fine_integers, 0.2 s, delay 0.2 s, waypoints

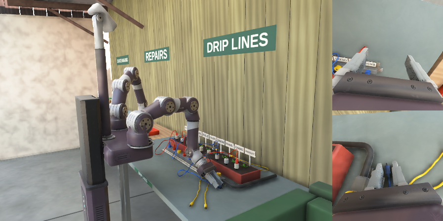R 433 -309 24, 21 -76 -61, -96 -28 1, 25. L 323 434 155, 0 0 -100, 0 100 0, 94. Base. Camera -346 -1278 636, 44 88 -17, 89 -46 -4
43349,-30927,2384,19358,-14503,9440,2511,32284,43350,15521,0,-31395,27,9400,0,0,0

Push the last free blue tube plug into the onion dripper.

43463,-30886,1589,19494,-14525,9472,2511,32326,43311,15516,0,-31404,15,9400,13,29,0
